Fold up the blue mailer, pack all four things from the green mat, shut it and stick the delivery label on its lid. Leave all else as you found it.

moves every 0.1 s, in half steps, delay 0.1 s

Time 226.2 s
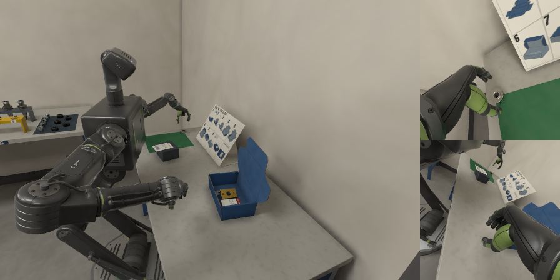C527 R472654412500598517502483598031t515524624i521570625m504570625r488570622l472572609e417592337 L455668652502600500420502439076t515499624i524408626m506408626r490460566l478461559e384640589

L499514534
hold
hold
hold
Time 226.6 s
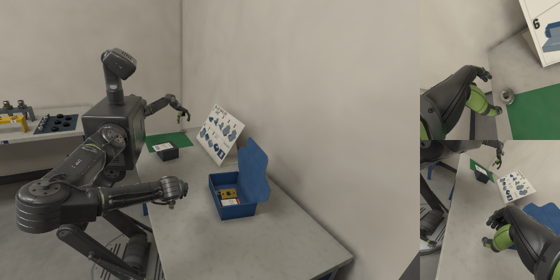C527 R472654412500598517502483598031t515524624i521570625m504570625r488570622l472572609e417592337 L455671659502600501421502439076t515499624i524408626m506408626r490460566l478461559e385639590

hold
hold
L504500496
hold
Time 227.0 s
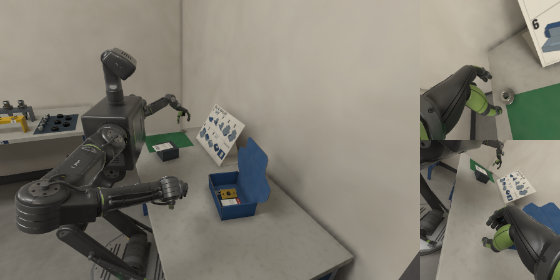C527 R472654412500598517502483598031t515524624i521570625m504570625r488570622l472572609e417592337 L455671659502600502421502439076t515499624i524408626m506408626r490460566l478461559e385640590

hold
L502498499
hold
L502500499
L500524496e496504497
L499556494498502501500
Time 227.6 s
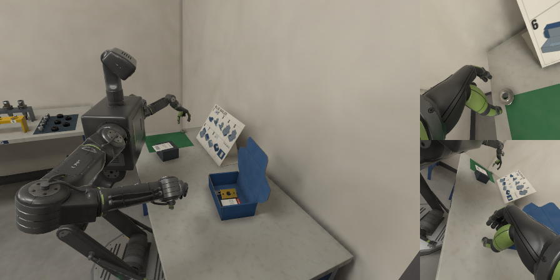C527 R472654412500598517502483598031t515524624i521570625m504570625r488570622l472572609e417592337 L455675658501600501421502439076t515499624i524408626m506408626r490460566l478461559e385640590

L497574495
L498576496
L498560496
L501538497
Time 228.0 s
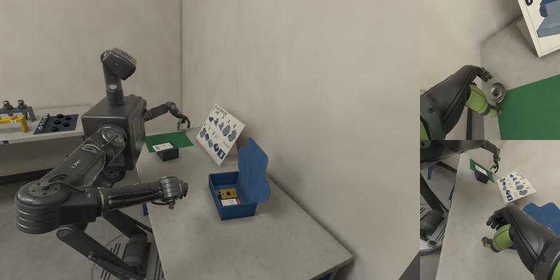C527 R472654412500598517502483598031t515524624i521570625m504570625r488570622l472572609e417592337 L455689657501600500421501439076t515499624i524408626m506408626r490460566l478461559e386645587

L502518499
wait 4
Lt500499500
L500498500
hold
hold
L500500500
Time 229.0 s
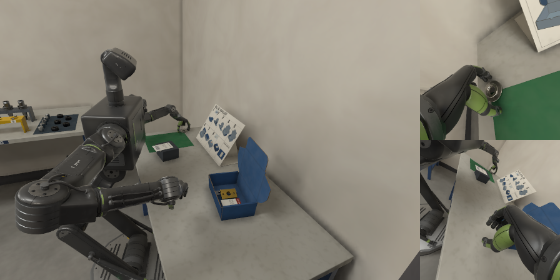C527 R472654412500598517502483598031t515524624i521570625m504570625r488570622l472572609e417592337 L455692658501600501421502439076t515499624i524408626m506408626r490460566l478461559e386645586

L499502498
L499504498
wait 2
L500500500t500495500i500504500m500505500
L500498500
L502496499t500495500i500504500m500505500
Lt500495500i500504500m500505500
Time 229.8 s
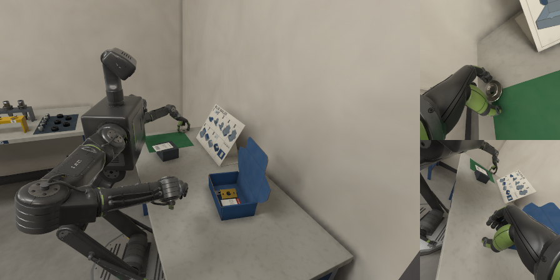C527 R472654412500598517502483598031t515524624i521570625m504570625r488570622l472572609e417592337 L455691658501600501421501439068t515495624i524411626m506412626r490460566l478461559e386645586

Lt500495500i500504500m500505500
Lt500495500i500504500m500505500
Lt500495500i500505500m500505500
Lt500496500i500505500m500505500
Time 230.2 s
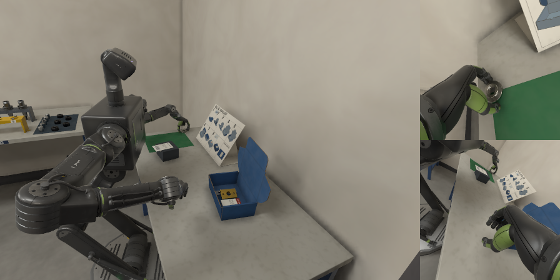C527 R472654412500598517502483598031t515524624i521570625m504570625r488570622l472572609e417592337 L455691658501600501421502439056t515489624i524417626m506418626r490460566l478461559e386645586

Lt500496500i500505500m500505500
Lt500501500i500505500m500500499
Lt500496500i500501500m500502499
Lt500492500i500502500m500503499r500500497l501500498
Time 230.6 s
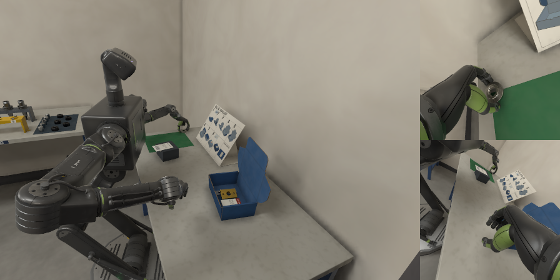C527 R472654412500598517502483598031t515524624i521570625m504570625r488570622l472572609e417592337 L455691658501600501421502439054t515489624i524420626m506420625r490460566l478461559e386645586

hold
Lt500492499i499503499m500504499r500500497l501500497
Lr500500497
Ll500500498
Li500504500m500504500r500500497l500500498
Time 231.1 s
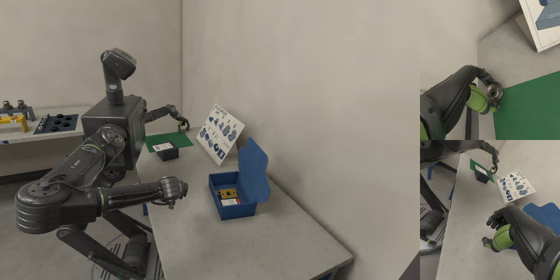C527 R472654412500598517502483598031t515524624i521570625m504570625r488570622l472572609e417592337 L455691658501600501421502439052t515487624i523420625m506421625r490460561l479461556e386645586

hold
L500496500r500499498l500499498
L500488500
L499474498
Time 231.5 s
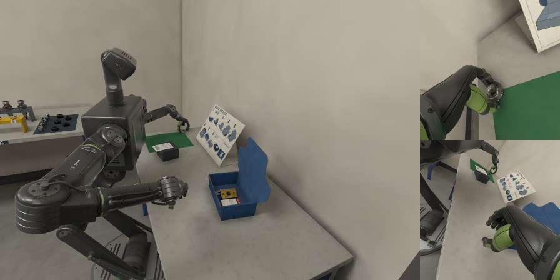C527 R472654412500598517502483598031t515524624i521570625m504570625r488570622l472572609e417592337 L455691658501600501421502439051t515487624i524420625m506421625r490460559l479460554e386645586

L501452497t501492500i500504500m500504499r500499499l500499499
L502436499t500493500i500503500m500506499
L502428499m500507499r500499499
L502432499i500502500m500508499r500499499
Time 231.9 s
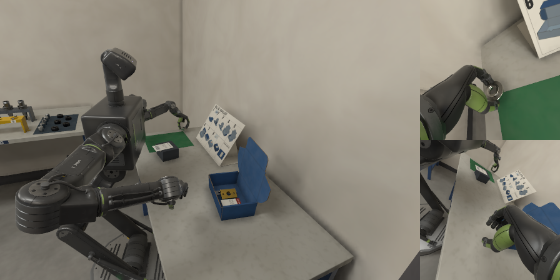C527 R472654412500599517502483598031t515524624i521570625m504570625r488570622l472572609e417592337 L455681658501600501421502439046t516484624i524425625m506421626r490459558l478459553e385642588

L502456499m500508498
Lt500493499
hold
hold
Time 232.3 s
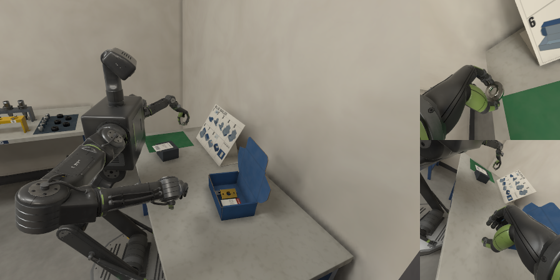C527 R472654412500598517502483598031t515524624i521570625m504570625r488570622l472572609e417592337 L455674658501600501421501439046t515485624i524426625m506422626r490458557l478459552e385640589

L497508486
L494518474
L491524469
L493524468
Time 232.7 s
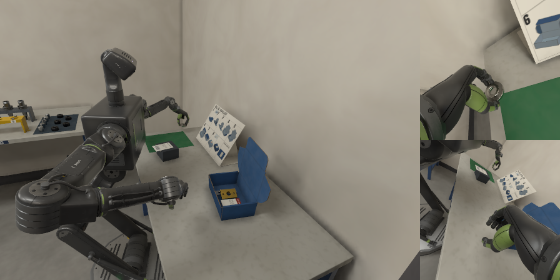C527 R472654412500598517502483598031t515524624i521570625m504570625r488570622l472572609e417592337 L454677654501600501421502439046t515485624i524426625m506422626r490458557l478459552e382643586

L494528470
L494530474
L496534484
L498536492
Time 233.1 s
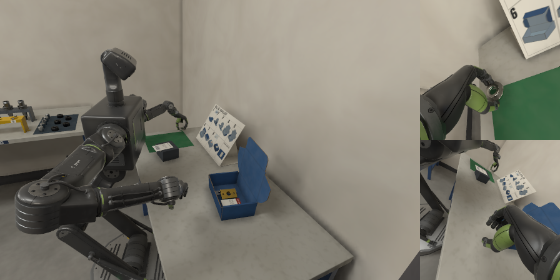C527 R472654412500598517502483598031t515524624i521570625m504570625r488570622l472572609e417592337 L452684648501600501421502439046t515485624i524426625m506422626r490458557l478459552e379647582

L501530497
L500520500
L502516499
L501516497
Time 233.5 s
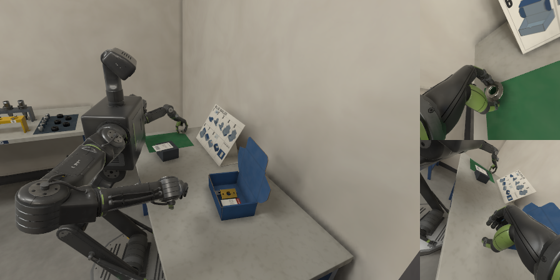C527 R472654412500598517502483598031t515524624i521570625m504570625r488570622l472572609e417592337 L453690648502600501420502439046t515485624i524426625m506422626r490458557l478459552e380649581

hold
hold
hold
L499508498t499494500m500505499
Lt500498500m500502500
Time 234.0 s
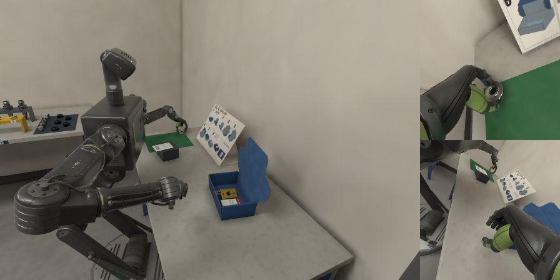C527 R472654412500598517502483598031t515524624i521570625m504570625r488570622l472572609e417592337 L453690648502600502421503439046t515485624i524426625m506422626r490458557l478459552e380649580

Lt500501500i500499500m500499500
Lt500503500i500496500m500496500
Lt500505500i500494500m500494500
Lt500512500i500482500m500488500r500501504l501502502
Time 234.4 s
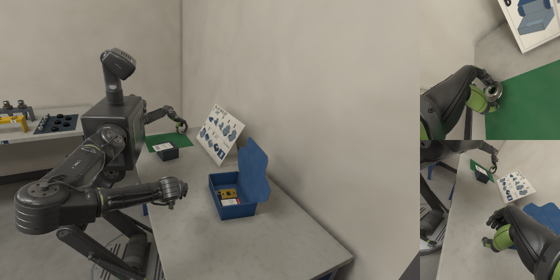C527 R472654412500598517502483598031t515524624i521570625m504570625r488570622l472572609e417592337 L453690648502600501421502439052t515488624i524423625m506419626r490458557l478459552e380649580

Lt500509500i500482500m500489499l500501504
Li500484499
Li500496500m500498500r500500502l500500502
Li500503500m500501500r500500502l500500502
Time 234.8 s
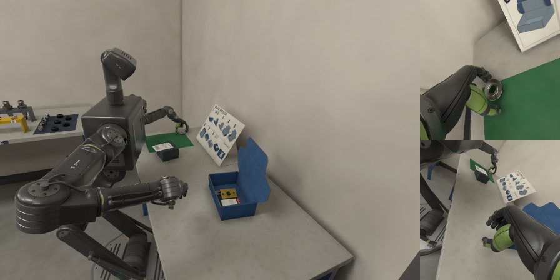C527 R472654412500598517502483598031t515524624i521570625m504570625r488570622l472572609e417592337 L452691648501600501421502439075t515497624i524404625m506408625r490459562l478460556e380649580

Li500505501
Lr500500502l500500502
Lr500500502
Li500501500r500500502l501500501
hold
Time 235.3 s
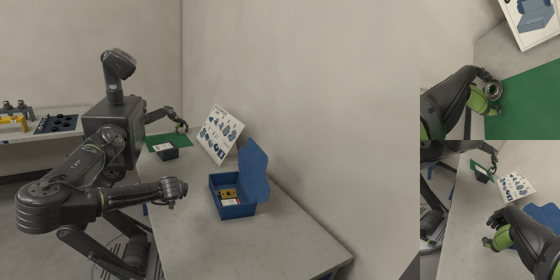C527 R472654412500598517502483598031t515524624i521570625m504570625r488570622l472572609e417592337 L452691648501600501421502439072t515497624i523410625m506409625r490459565l479460559e380649580

Lr500501501l501501501
L500494500
L500470500
L502444499
L502432499e491476518
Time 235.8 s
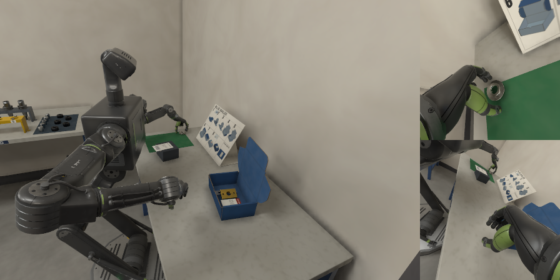C527 R472654412500598517502483598031t515524624i521570625m504570625r488570622l472572609e417592337 L452685648501600501421502439072t515497624i523410625m506409625r490460566l479461560e379648581

L502436499e493476517
L502460499
L502484499
hold
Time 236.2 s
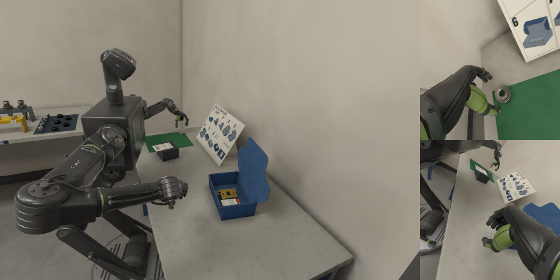C527 R472654412500598517502483598031t515524624i521570625m504570625r488570622l472572609e417592337 L452676648501600501420502439072t515497624i523410625m506409625r490460566l479461560e378644584

hold
Li500499500m500501500
Lt500504500i498495500m499512498
Lt500509500i495490500m499532483
Lt500513499i493487499m500543461
Lt500511498i494490498m501532455
